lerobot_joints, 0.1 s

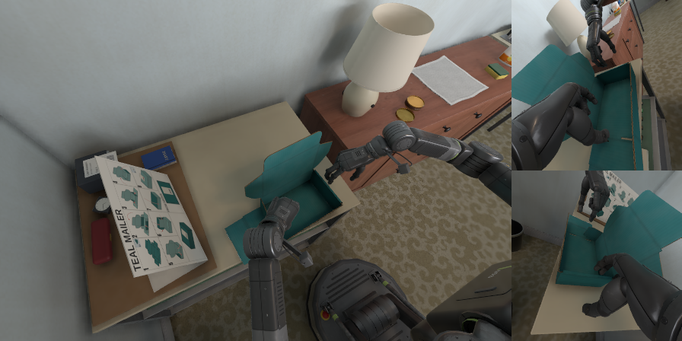R joints 75 20 -65 88 81 -65 -8, 499 58 912, -6 12 -99, 34 94 9, 72, tips 15 3 124, 24 90 125, 6 90 125, -9 40 67, -21 39 59. L joints 44 74 -33 104 110 -61 -41, 459 310 932, 11 -18 -98, -51 83 -21, 38, tips 15 -10 124, 16 -83 126, 7 -43 74, -10 -40 66, -22 -39 59. Torso joints 242. Base. Camera 308 523 1629, 43 -25 -87, -45 -89 4
{"right_j1.pos": 74.6, "right_j2.pos": 19.7, "right_j3.pos": -65.1, "right_j4.pos": 88.2, "right_j5.pos": 81.1, "right_j6.pos": -65.2, "right_j7.pos": -8.1, "right_grip.pos": 75, "right_thumb_x.pos": 15.0, "right_thumb_y.pos": 2.8, "right_thumb_z.pos": 124.2, "right_index_x.pos": 24.2, "right_index_y.pos": 90.1, "right_index_z.pos": 125.4, "right_middle_x.pos": 6.2, "right_middle_y.pos": 90.1, "right_middle_z.pos": 125.5, "right_ring_x.pos": -9.5, "right_ring_y.pos": 39.9, "right_ring_z.pos": 66.7, "right_little_x.pos": -21.4, "right_little_y.pos": 39.4, "right_little_z.pos": 59.1, "left_j1.pos": 44.3, "left_j2.pos": 73.5, "left_j3.pos": -32.6, "left_j4.pos": 103.9, "left_j5.pos": 109.6, "left_j6.pos": -61.1, "left_j7.pos": -40.8, "left_grip.pos": 40, "left_thumb_x.pos": 14.5, "left_thumb_y.pos": -10.1, "left_thumb_z.pos": 123.8, "left_index_x.pos": 15.5, "left_index_y.pos": -83.2, "left_index_z.pos": 125.6, "left_middle_x.pos": 6.6, "left_middle_y.pos": -43.5, "left_middle_z.pos": 74.3, "left_ring_x.pos": -9.8, "left_ring_y.pos": -40.1, "left_ring_z.pos": 65.9, "left_little_x.pos": -21.6, "left_little_y.pos": -39.0, "left_little_z.pos": 59.4, "t1.pos": 242.4, "forward.pos": 0.0, "left.pos": 0.0, "turn_left.pos": 0.0}

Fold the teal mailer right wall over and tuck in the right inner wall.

{"right_j1.pos": 76.3, "right_j2.pos": 15.2, "right_j3.pos": -65.0, "right_j4.pos": 78.6, "right_j5.pos": 89.0, "right_j6.pos": -70.6, "right_j7.pos": -30.5, "right_grip.pos": 75, "right_thumb_x.pos": 14.4, "right_thumb_y.pos": 2.9, "right_thumb_z.pos": 124.2, "right_index_x.pos": 24.2, "right_index_y.pos": 90.3, "right_index_z.pos": 125.4, "right_middle_x.pos": 6.2, "right_middle_y.pos": 90.1, "right_middle_z.pos": 125.5, "right_ring_x.pos": -9.5, "right_ring_y.pos": 39.9, "right_ring_z.pos": 66.5, "right_little_x.pos": -21.4, "right_little_y.pos": 39.3, "right_little_z.pos": 59.2, "left_j1.pos": 44.2, "left_j2.pos": 73.6, "left_j3.pos": -32.5, "left_j4.pos": 103.9, "left_j5.pos": 109.7, "left_j6.pos": -61.1, "left_j7.pos": -41.0, "left_grip.pos": 40, "left_thumb_x.pos": 14.6, "left_thumb_y.pos": -10.1, "left_thumb_z.pos": 123.8, "left_index_x.pos": 15.5, "left_index_y.pos": -83.7, "left_index_z.pos": 125.5, "left_middle_x.pos": 6.6, "left_middle_y.pos": -43.6, "left_middle_z.pos": 73.7, "left_ring_x.pos": -9.8, "left_ring_y.pos": -40.1, "left_ring_z.pos": 65.5, "left_little_x.pos": -21.2, "left_little_y.pos": -39.3, "left_little_z.pos": 58.6, "t1.pos": 242.3, "forward.pos": -0.1, "left.pos": 0.1, "turn_left.pos": 0.0}
